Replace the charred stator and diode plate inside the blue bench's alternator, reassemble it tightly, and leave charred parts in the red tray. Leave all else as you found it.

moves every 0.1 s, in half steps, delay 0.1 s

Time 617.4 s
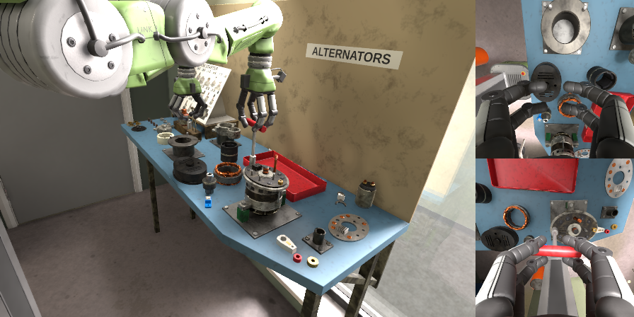C525 R515558429500600500563500422024t519480647i518520646m482520647r482480646e476500362 L460575490500600500582500557022t518519631i518481630m482482630r482518630e415529428

R498478496500514500500
R500460497500534500500
R500454497500544500500
R500468497500572500500
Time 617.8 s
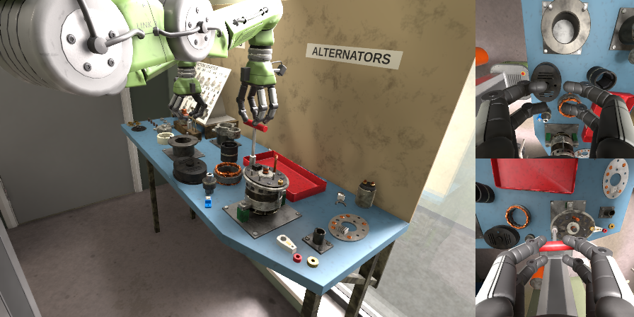C525 R515552429500600500556500417024t519480647i518520646m482520647r482480646e476499362 L460575490500600500582500557022t518519631i518481630m482482630r482518630e415528428

R500486497500602500500
R500498497502616501500e505512504
R500498497502618501500
R498500496500620500500
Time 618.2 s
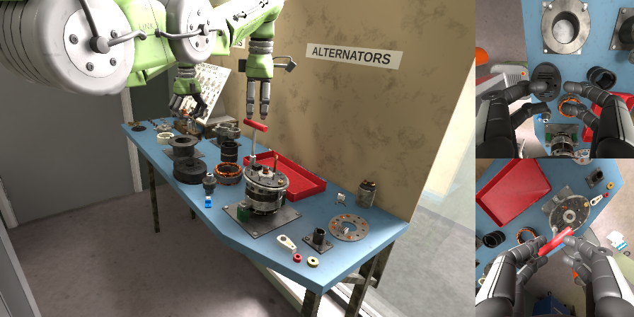C525 R515549429500600500487500401024t519480647i518520646m482520647r482480646e477499363 L460575490500600500582500557022t518519631i518481630m482482630r482518630e415528428

R500498497500620500500
R500500497500620500500
R500498497500620500500
R498500496500620500500
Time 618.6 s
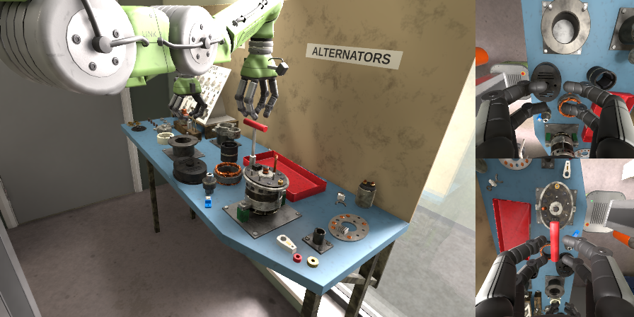C525 R516549429500600500416500445024t519480647i518520646m482520647r482480646e477504364 L460575490500600500582500557022t518519631i518481630m482482630r482518630e415528428

R500498497500620500500
R500498497502620501500
R500498497502620501500
R498500496499620502500e503506505 Le502502501
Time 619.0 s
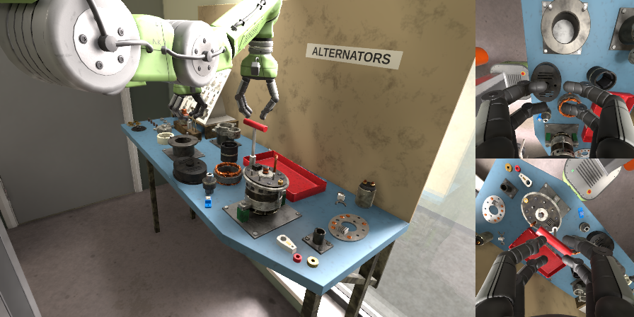C525 R515549429500600501404500528024t519480647i518520646m482520647r482480646e478508365 L460575490500600500582500557022t518519631i518481630m482482630r482518630e415528428

R500498497499622502500e502498504
R500498497500620500500e503498503
R498500496500620500500e503502503
R498498496500620500500e502500501
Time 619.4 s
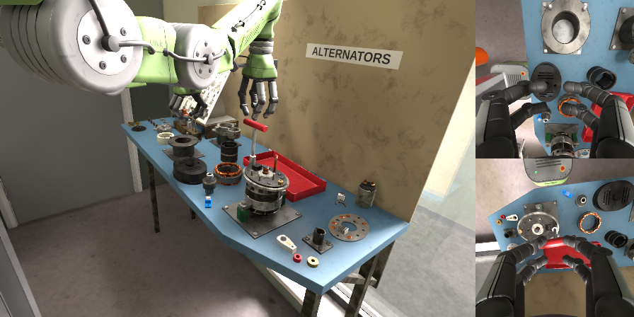C525 R516549429500600500459500591024t519480647i518520646m482520647r482480646e478509365 L460575490500600500582500557022t518519631i518481630m482482630r482518630e415529428

R500498497500620500500e502500501
R500498497501620498500e502500501
R500500497500618500500e502500501
R498500496502600501500
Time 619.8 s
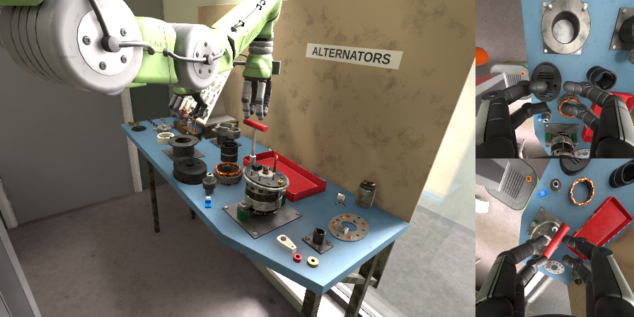C525 R515549429500600500543500590024t519480647i518520646m482520647r482480646e478510365 L460575490500600500582500557022t518519631i518481630m482482630r482518630e415529428

R498498496502576501500
R500498497500544500500
R500498497
hold
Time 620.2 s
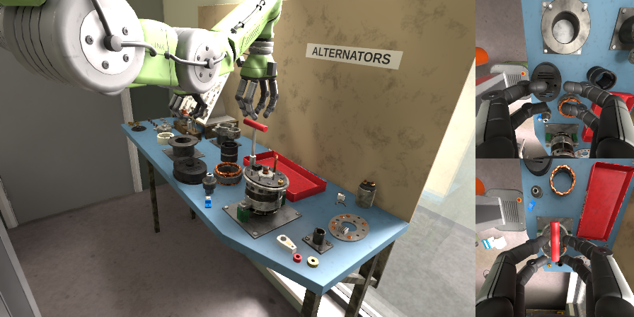C525 R515549429500600500579500562024t519480647i518520646m482520647r482480646e479511366 L460575490500600500582500557022t518519631i518481630m482482630r482518630e415529428

hold
hold
R500514497
R500532497501498498500
R500538497501490498500
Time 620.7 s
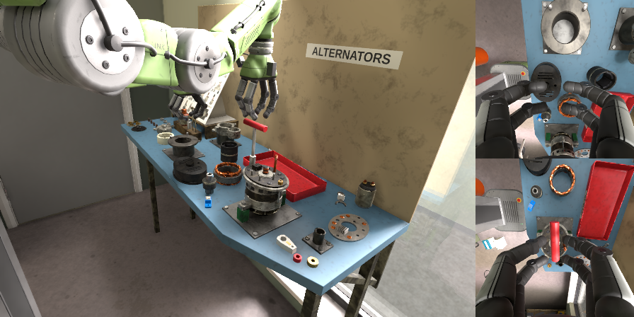C525 R515551429500600500579500562024t519480647i518520646m482520647r482480646e479512366 L459575490500600500582500557022t518519631i518481630m482482630r482518630e415529428

R500534497500472500500
R500520497500438500500
R500506497500406500500
R498498496501390498500
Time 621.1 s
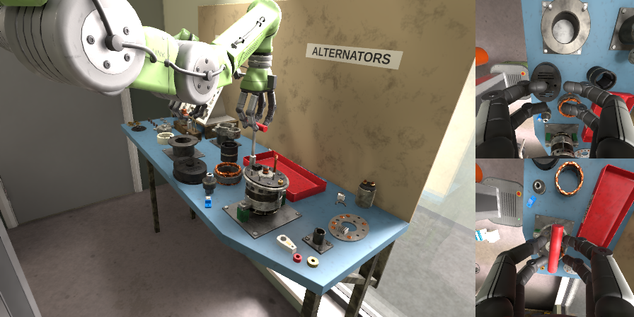C525 R516558429500600500563500578024t519480647i518520646m482520647r482480646e478515365 L460575490500600500582500557022t518519631i518481630m482482630r482518630e415529428

R498498496500384500500
R498498496500384500500
R500498497500384500500
R500500497500384500500
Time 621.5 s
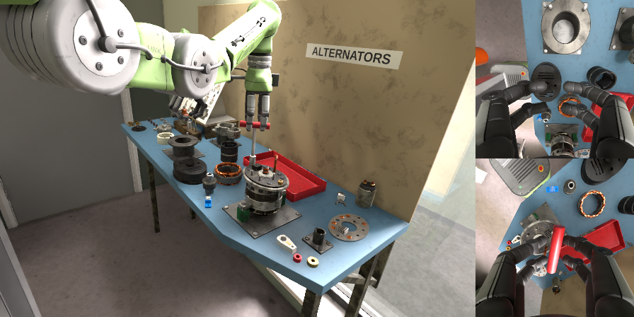C525 R515557429500600500487500599024t519480647i518520646m482520647r482480646e477512364 L459575490500600500582500557022t518519631i518481630m482482630r482518630e415529428

R500500497500382500500
R500498497500382500500
R500498497500384500500
R498498496500384500500
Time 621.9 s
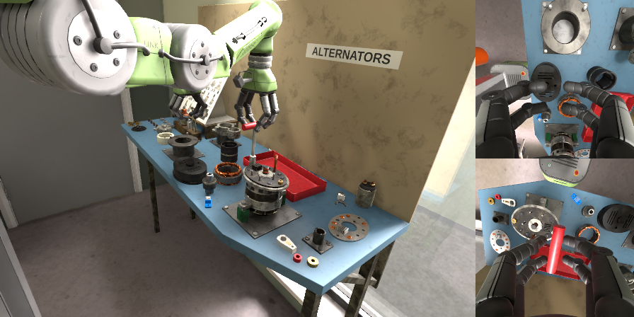C525 R516558429500600500418500557024t519480647i518520646m482520647r482480646e477509363 L460575490500600500582500557022t518519631i518481630m482482630r482518630e415529428

R498498496501384498500
R500498497501382498500
R500498497501384498500
R500498497500384500500
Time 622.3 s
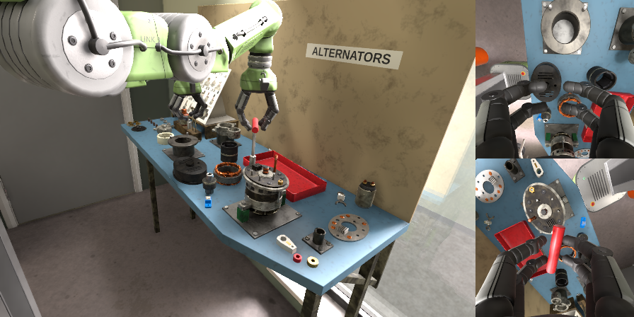C525 R516558429500600500403500476024t519480647i518520646m482520647r482480646e477506363 L460575490500600500582500557022t518519631i518481630m482482630r482518630e415529428

R498498496498384499500
R500498497500382500500
R500498497500384500500
R500498497501384498500
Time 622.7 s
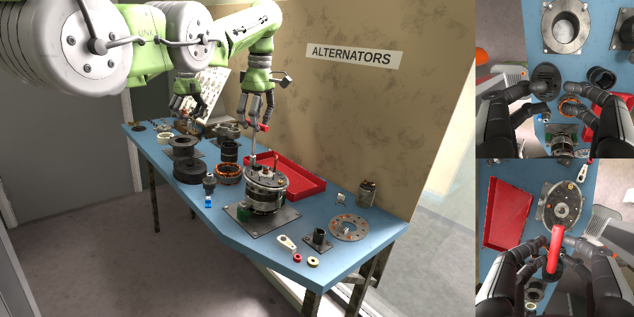C525 R515558429500600500452500412024t519480647i518520646m482520647r482480646e477502362 L460575490500600500582500557022t518519631i518481630m482482630r482518630e415529428

R498500496501384498500e500494500
R498498496500382500500
R500498497500386500500e503498503
R500498497500408500500
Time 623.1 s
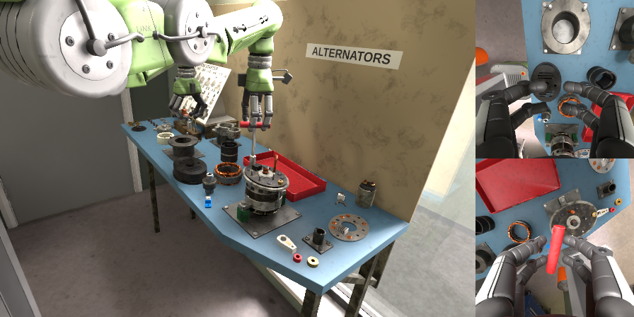C525 R515558429500600500533500406024t519480647i518520646m482520647r482480646e476500362 L460575490500600500582500557022t518519631i518481630m482482630r482518630e415529428

R500498497500438500500
R500492497500488500500
R498486496500528500500
R498464496501538498500
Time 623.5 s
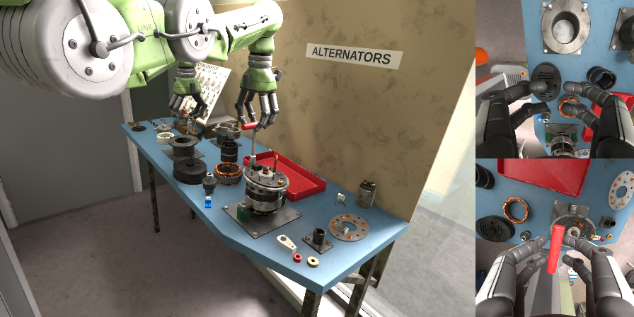C525 R515557429500600500570500429024t519480647i518520646m482520647r482480646e477499362 L460575490500600500582500557022t518519631i518481630m482482630r482518630e415529428

R498450496500534500500
R500460497500560500500
R500484497502596501500
R500496497502618501500
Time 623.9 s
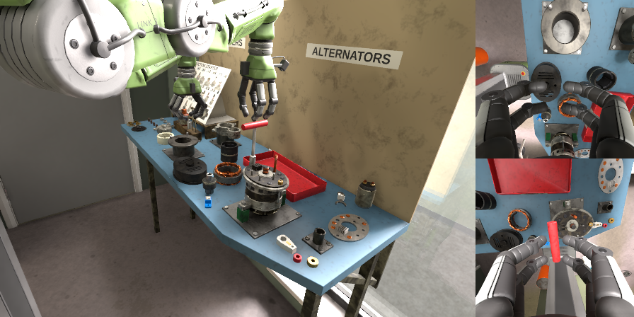C525 R515549429500600500544500410024t519480647i518520646m482520647r482480646e477497363 L459575490500600500582500557022t518519631i518481630m482482630r482518630e415529428

R500500497500622500500
R500498497500622500500
R498500496500622500500
R498500496502622501500
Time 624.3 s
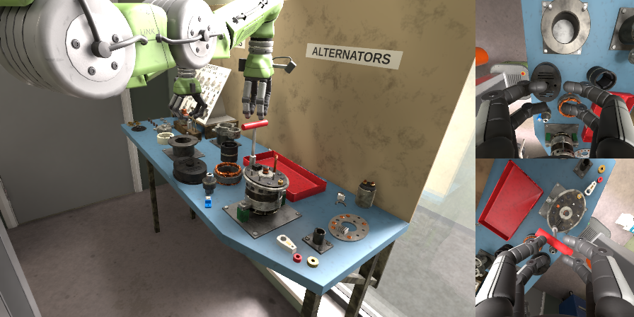C525 R516549429500600500461501408024t519480647i518520646m482520647r482480646e477502363 L460575490500600500582500557022t518519631i518481630m482482630r482518630e415529429

R497500497500622503500
R500498497499622502500
R500498497500622500500
R500498497500624500500
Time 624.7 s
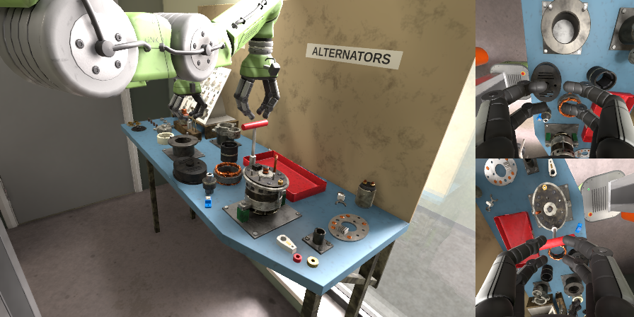C525 R515549429500600500404500471024t519480647i518520646m482520647r482480646e478507364 L459575490500600500582500557022t518519631i518481630m482482630r482518630e415529428

R500500497500622500500e503510505
R500498497500622500500e505500504
R498498496502622501500e502500501
R498498496502622501500e502500501
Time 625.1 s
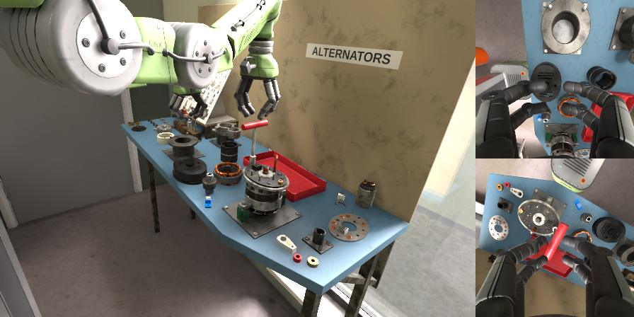C525 R516549429500600500417500556024t519480647i518520646m482520647r482480646e478509365 L460575490500600500582500557022t518519631i518481630m482482630r482518630e415529428

R500498497500622500500e502498501
R500498497500622500500e503500503
R500500497502624501500e502500501
R500500497502624501500e502500501
